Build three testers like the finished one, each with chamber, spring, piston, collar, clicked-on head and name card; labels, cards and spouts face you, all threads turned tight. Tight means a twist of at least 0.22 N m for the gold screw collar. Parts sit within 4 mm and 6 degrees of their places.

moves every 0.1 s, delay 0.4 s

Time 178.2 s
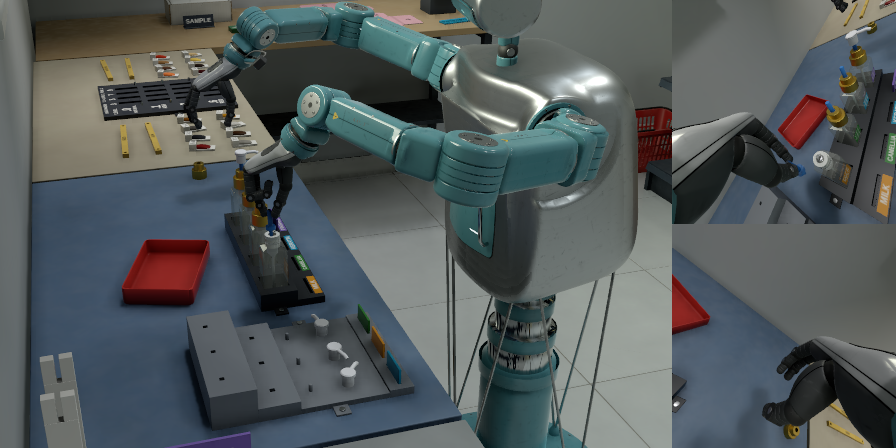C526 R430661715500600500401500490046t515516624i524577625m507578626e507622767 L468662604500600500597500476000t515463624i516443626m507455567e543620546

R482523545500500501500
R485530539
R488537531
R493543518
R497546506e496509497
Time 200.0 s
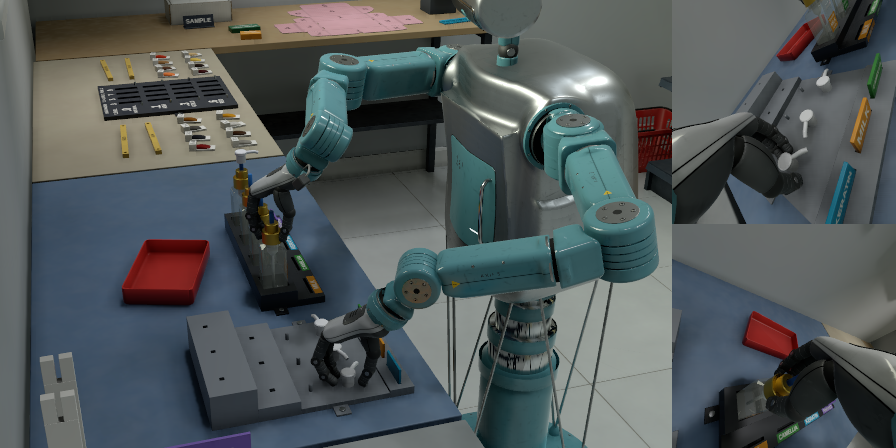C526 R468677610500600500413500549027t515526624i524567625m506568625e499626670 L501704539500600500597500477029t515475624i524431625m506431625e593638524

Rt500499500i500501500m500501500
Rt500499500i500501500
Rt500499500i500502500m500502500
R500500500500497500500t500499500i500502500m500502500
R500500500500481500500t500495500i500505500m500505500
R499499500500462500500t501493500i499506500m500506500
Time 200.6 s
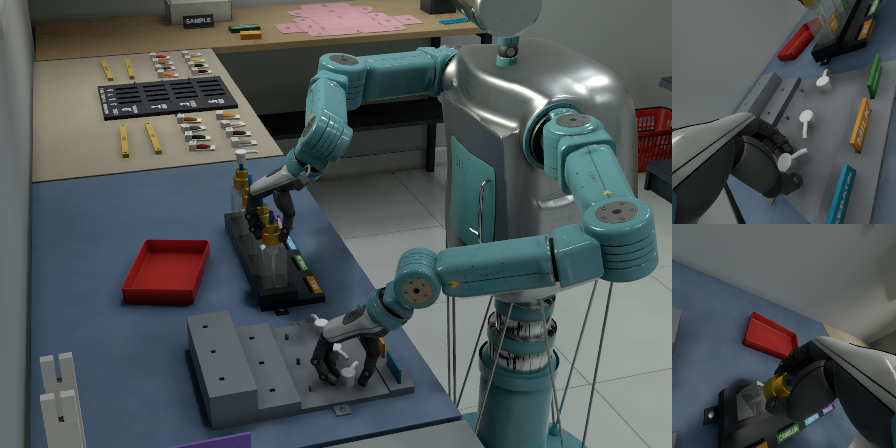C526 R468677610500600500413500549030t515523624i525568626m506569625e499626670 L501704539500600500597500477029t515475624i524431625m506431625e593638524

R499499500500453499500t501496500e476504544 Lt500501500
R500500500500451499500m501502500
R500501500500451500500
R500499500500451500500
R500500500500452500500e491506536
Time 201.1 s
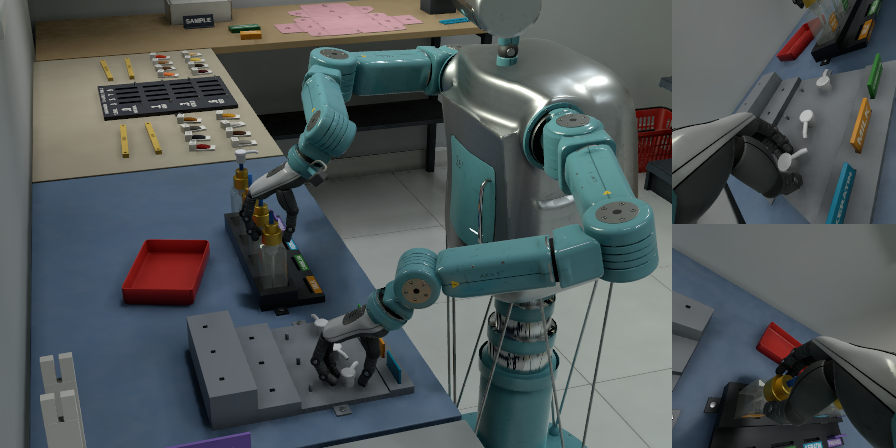C526 R468677610500600500401500514042t515518624i524575626m506575625e495625677 L501704539500600500597500477029t515475624i524431625m506431625e593638524

R499500500500452499500
R499500500500452499500
R499501500499453499500
R499500500499454500500
R499500500500453500500 Lt500499500
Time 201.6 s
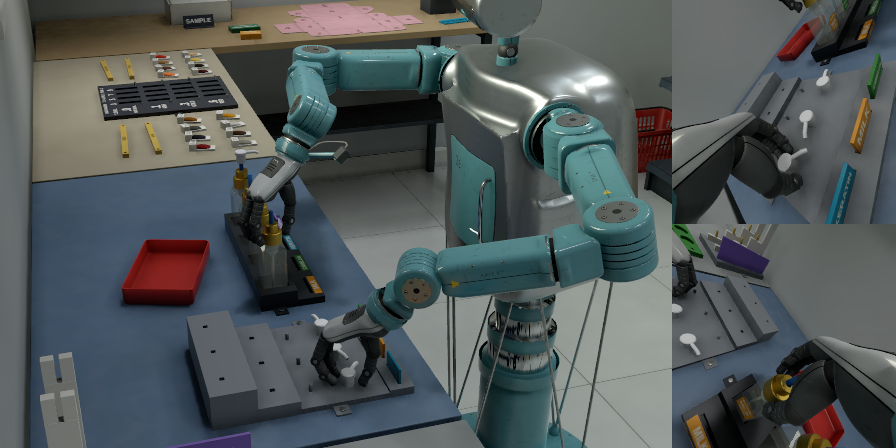C526 R468677610500600501427500431044t515517624i524576626m507576625e486629699 L501704539500600500597500477030t515476624i524431625m506431625e593638524

R500500499500452500500e504509476
R500501499500452500500
R500500499499459501500
R501500499500468500500
R500500500500475500500e514489465
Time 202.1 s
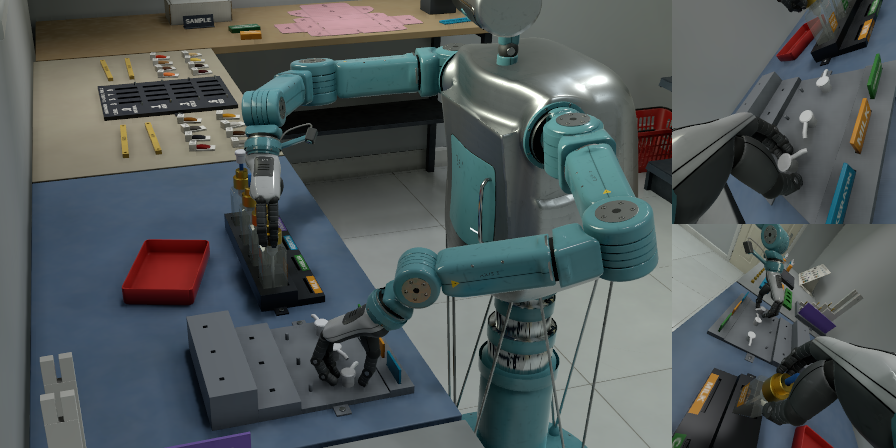C526 R468677610500600501505501400044t515517624i524576626m507576625e486636702 L501704539500600500597500477030t515476624i524431625m506431625e593638524

R500500500500477501500
R499500500500483501500
R500500500
hold
R499500501500500501500 Lt500501500
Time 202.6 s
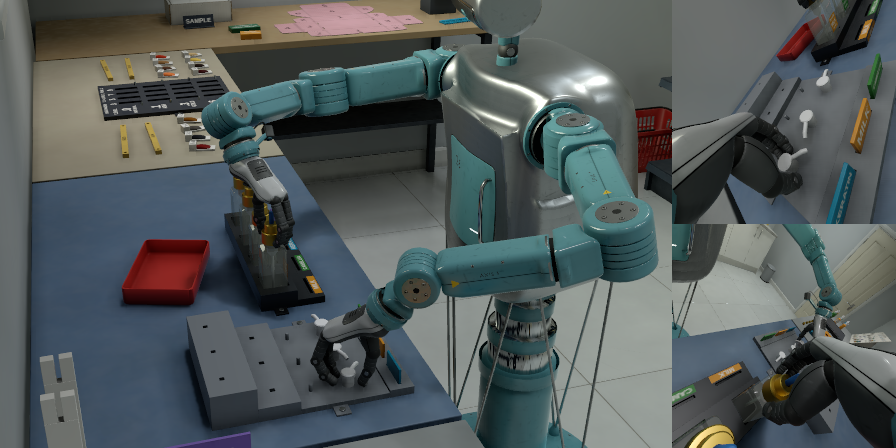C526 R468677609501600500563499422044t515517624i524576626m507576625e491635684 L501704539500600500597500477029t515475624i524431625m506431625e593638524

hold
hold
Rt500501500i500499500m500499500
Rt500506500i500494500m500495500
R499500501
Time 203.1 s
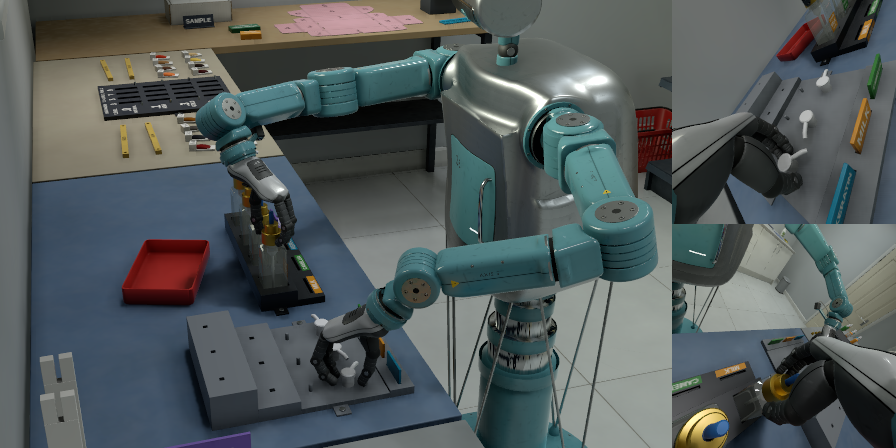C526 R468677610500600500571500430044t515517624i524576626m507576625e496633675 L501704539500600500597500477030t515476624i524431625m506431625e593638524

Rt500505500i500494500m500495500
Rt500504500i500494500m500495500
Rt500501500i500499500m500495500
Rt500499500m500495500
Rt500502499i500496499m500499499
Rt501515497i499490498m500495498
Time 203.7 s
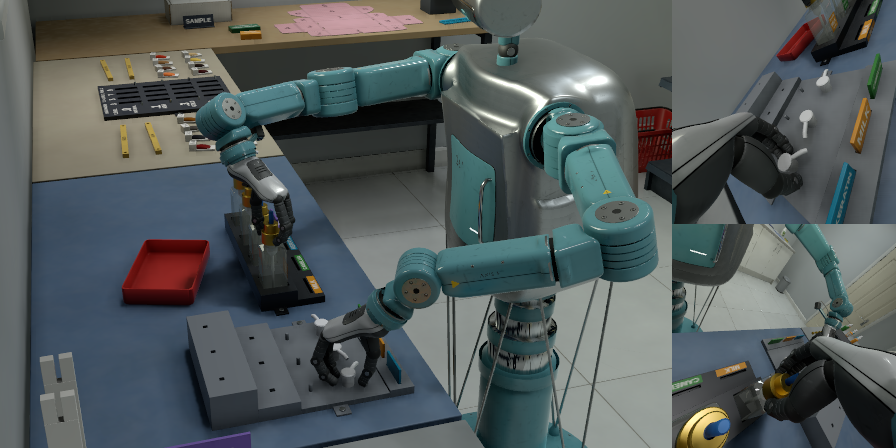C526 R468677610500600500571500430033t515523624i524570626m507571625e495633675 L501704539500600500597500477030t515476624i524431625m506431625e593638524

Rt502526493i498486497m499490496
Rt502529491i498486496m499489496
R500500500501506500500t503528491i498484495m499488495e493499513
R500500500501515500500t503528491m500487495
R499501501500521500500t504529490i498483495
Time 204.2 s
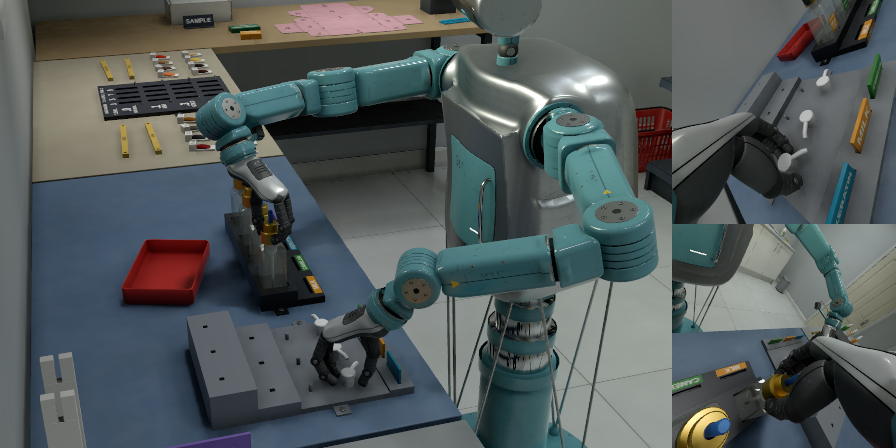C526 R468677610500600500571500430028t515523624i524568626m507567625e495633675 L501704539500600500597500477030t515476624i524431625m506431625e593638524

R500501501499523500500t504531489i497482495m500486495
R500501501500529500500
R500501501500539500500t505531489i497482494e488490540
R499501501500545500500
R500501501499545500500
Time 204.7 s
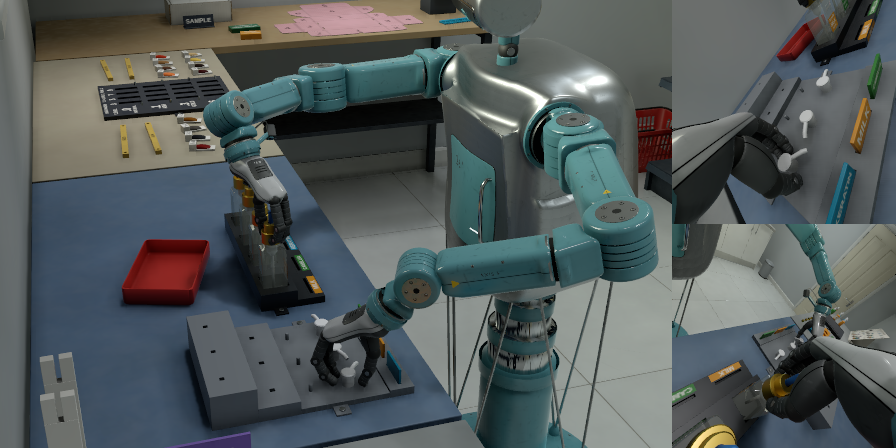C526 R468677610500600500554501416027t514525624i525567626m507566625e491634685 L501704539500600500597500477030t515476624i524431625m506431625e593638524

R500501501499543500500
R500501501500543500500
R501501500500543500500e504481495
R501501500500545500500
R500501500499548500500
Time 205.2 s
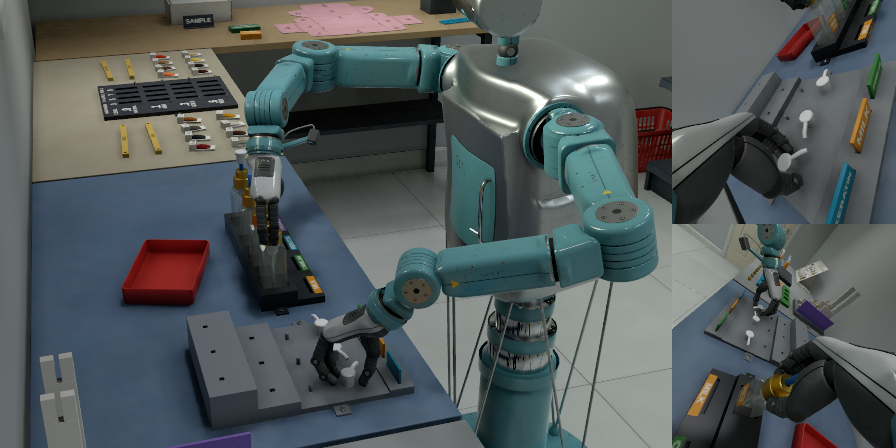C526 R468677610500600500485500401027t514525624i525567626m507566625e486628703 L501704539500600500597500477030t515476624i524431625m506431625e593638524

R500501500500549500500
R500501500500550500500
R500500499500550500500t506532488
R500500499500549500500e514517457
R500500499500549500500e515532458
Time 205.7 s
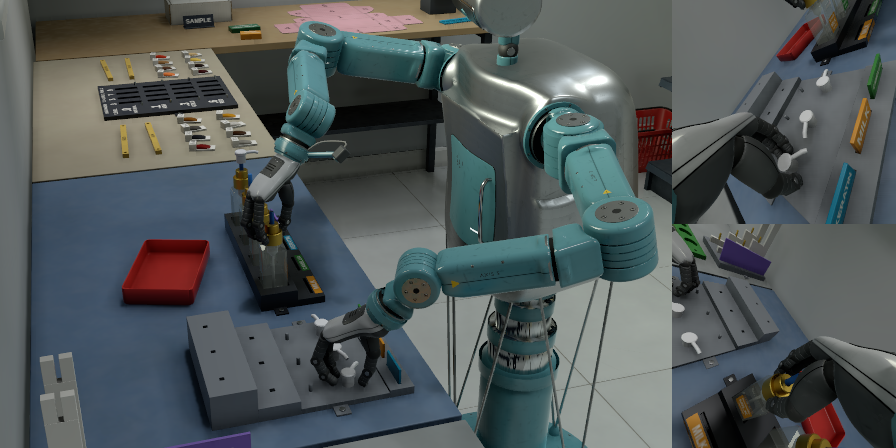C526 R468677610500600500418500443027t514525624i525567626m507566625e488618699 L501704539500600500597500477030t515476624i524431625m506431625e593638524

R501501500500548500500
R502501500500534500500
hold
hold
hold
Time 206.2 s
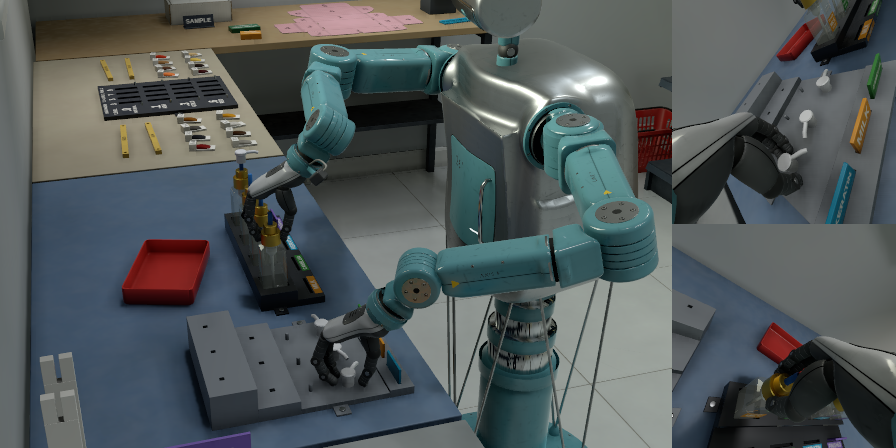C526 R468677610500600500404500529027t515525624i525567626m507566625e495624678 L501704539500600500597500477030t515476624i524431625m506431625e593638524

hold
R499501500t505527491i497484495m499488495
R499502500t502512497i499493498m499495498
Rt500499500i500501500m500501500
hold
Rt500499500i500502500m501502500
R500501500500497500500t500499500i500502500m500502500
